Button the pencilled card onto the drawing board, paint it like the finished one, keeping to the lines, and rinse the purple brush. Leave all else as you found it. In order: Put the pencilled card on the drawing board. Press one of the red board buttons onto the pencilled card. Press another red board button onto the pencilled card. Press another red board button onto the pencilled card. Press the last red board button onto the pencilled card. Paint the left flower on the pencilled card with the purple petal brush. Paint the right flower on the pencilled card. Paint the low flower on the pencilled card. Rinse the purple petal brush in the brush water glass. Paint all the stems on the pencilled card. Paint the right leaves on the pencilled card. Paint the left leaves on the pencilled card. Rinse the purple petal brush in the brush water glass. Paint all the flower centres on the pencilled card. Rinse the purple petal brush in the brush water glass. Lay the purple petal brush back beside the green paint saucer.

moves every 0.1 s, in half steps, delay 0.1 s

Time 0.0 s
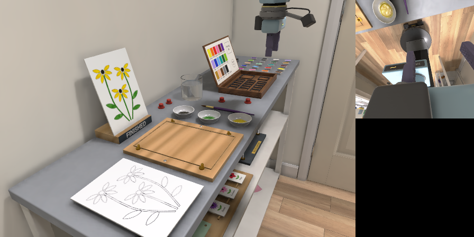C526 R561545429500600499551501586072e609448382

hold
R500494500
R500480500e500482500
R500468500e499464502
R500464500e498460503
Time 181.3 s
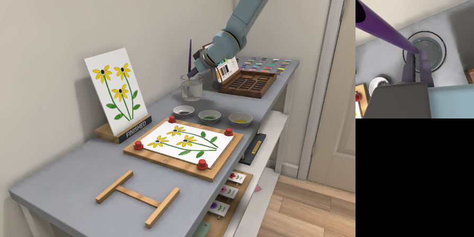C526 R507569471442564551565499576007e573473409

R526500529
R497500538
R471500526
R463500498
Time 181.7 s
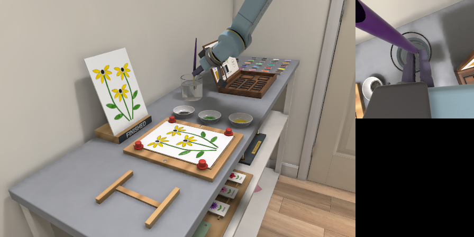C526 R509569476442564551565500576007e576473413

R474500471
R501498462
R529500474
R538500503
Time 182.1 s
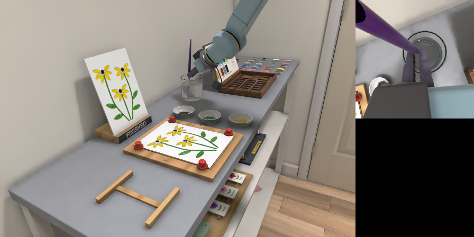C526 R507569471442564551565499576007e573473409

R528502530
R498500537
R474498529
R478498500
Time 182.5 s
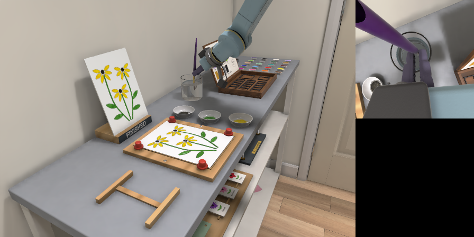C526 R510569476442564551565500576007e576473413

R495496478
R504494479
hold
hold
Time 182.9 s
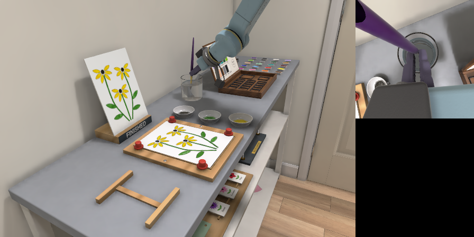C526 R508568473442564551565499576007e575473411

R500500500
hold
R500496500
R501478498
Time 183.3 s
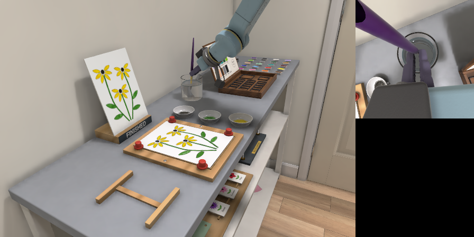C526 R508568473442564551565499576007e575473411

R504456498
R504444498
R501444498
R501452498
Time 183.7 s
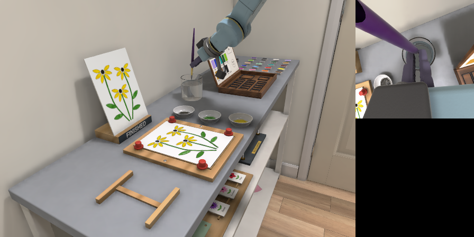C526 R509557473442564551565499576007e580466408

R501460498500502500500
R504478493495506504500
R507494485488512511500
R513504480475522520500
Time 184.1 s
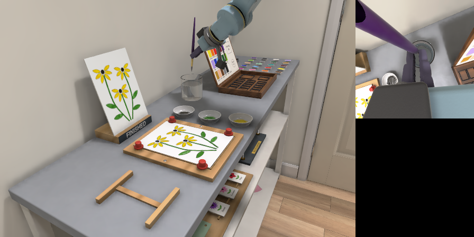C526 R509552472442564551568503573007e582463406

R516506475465532528500
R516510475459538533500
R515512477457542537500
R513514480456544536500
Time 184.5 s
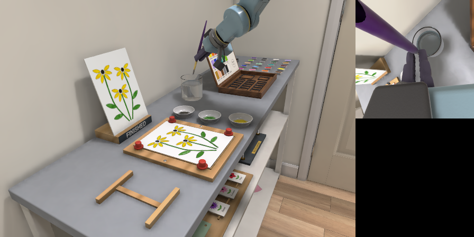C526 R513554467441565549579535550007e586461407

R513514480456542536500
R513518480454542534500
R515518481454544534500
R512520477455544533500
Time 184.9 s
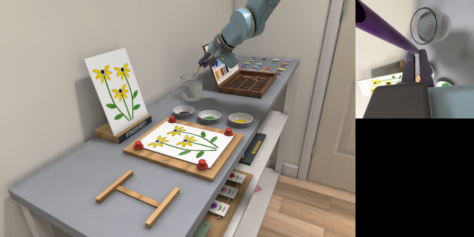C526 R516558462440566546573568499007e593461414

R514522478455542533500
R513522480458542532500
R515522481455544533500
R511524479456544531500
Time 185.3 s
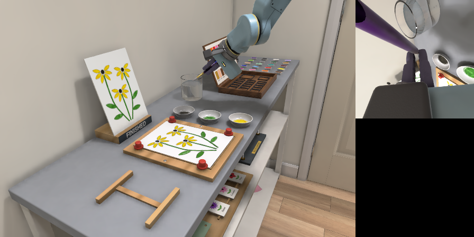C526 R519562457439566544548574454007e599464421

R515528481454544530500
R513530480454544530500
R513530480453546532500
R513530480454546530500e523534541
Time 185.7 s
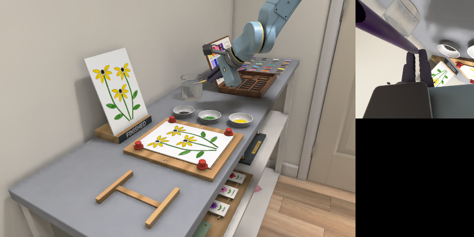C526 R522568453439568541510558419007e605470430

R513532480455544528500e523538541
R513536480455546528500
R515538481455546528500
R513538480457542527500
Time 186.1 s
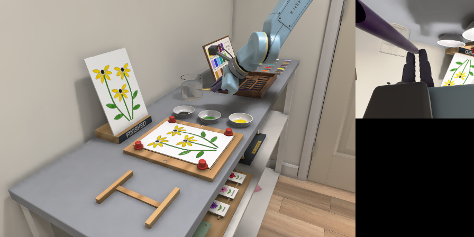C526 R525576448439569539471527408007e610479440

R512540482461538523500
R508540488473528516500
R504540493485516509500
R502534497492506505500
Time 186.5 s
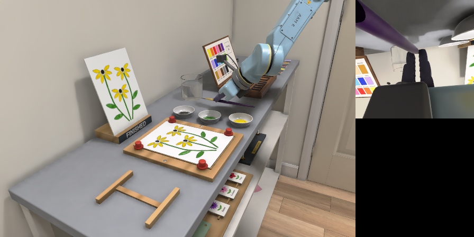C526 R527583446439570538450503413007e613488447

R500526500
R500518500
R500510500
R500504500
